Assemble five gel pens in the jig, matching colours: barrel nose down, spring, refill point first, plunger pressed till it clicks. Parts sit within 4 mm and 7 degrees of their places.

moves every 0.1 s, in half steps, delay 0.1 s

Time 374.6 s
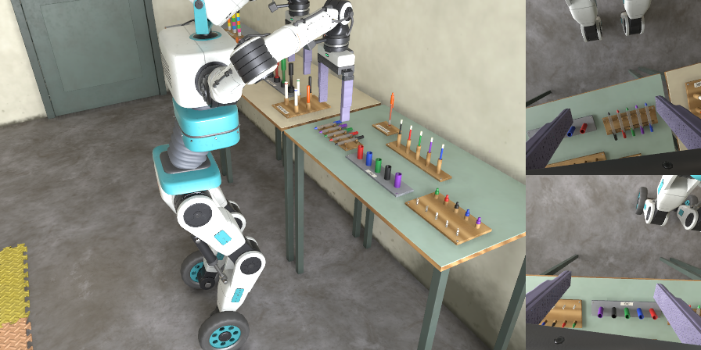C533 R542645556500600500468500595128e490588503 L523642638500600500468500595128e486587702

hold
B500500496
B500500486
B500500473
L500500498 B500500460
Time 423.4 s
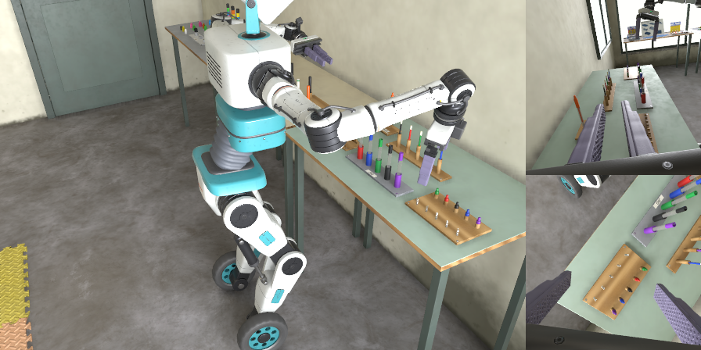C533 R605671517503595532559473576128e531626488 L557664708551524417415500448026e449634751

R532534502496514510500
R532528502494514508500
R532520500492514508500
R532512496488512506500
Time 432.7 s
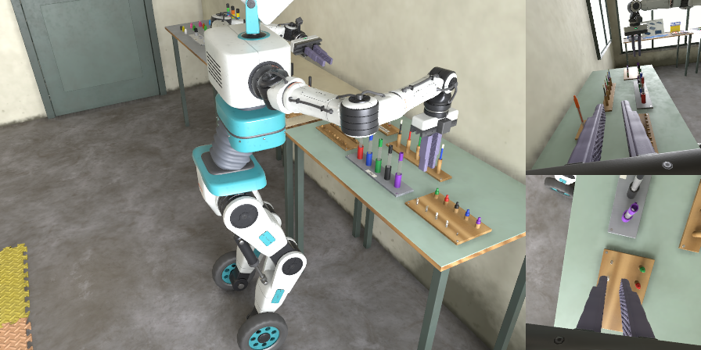C533 R613691535500600501587500549020e548623498 L557664708551524417415500448026e449634751

R539552403
R535570418498500500500
R529584436
R517584460
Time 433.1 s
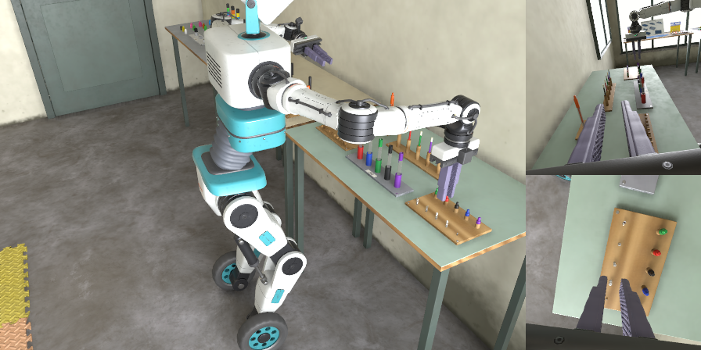C533 R620705520499600500587501549020e549627498 L557664708551524417415500448026e449634751

R510576480e512510510
R504558494e510504508
R502538500
R500520500
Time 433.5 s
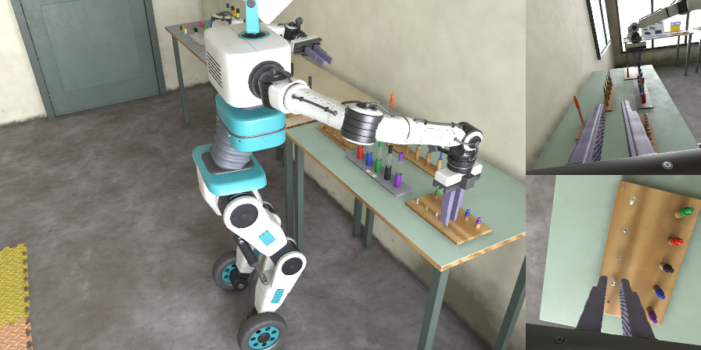C533 R621718517499600500587501549020e551628500 L557664708551524417415500448026e449633751

hold
hold
hold
R500500500500500500487
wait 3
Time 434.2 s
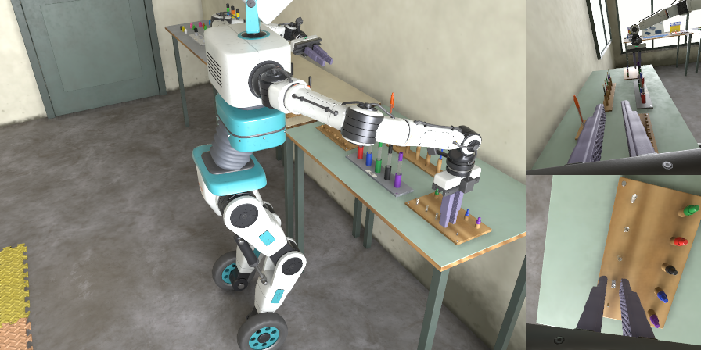C533 R621718517500600500587500549020e551629500 L557664708551524417415500448026e449633751

hold
hold
R500486502
R500462502500500500497
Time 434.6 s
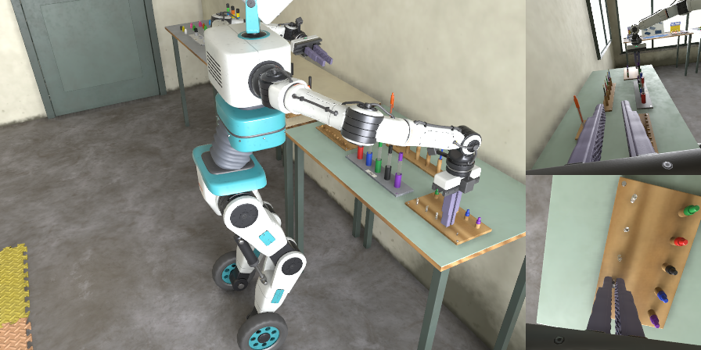C533 R621718517500600500587501549006e551628500 L557664708551524417415500448026e449633751

R496430506
R492402518
R485392540500500500507
R475398562
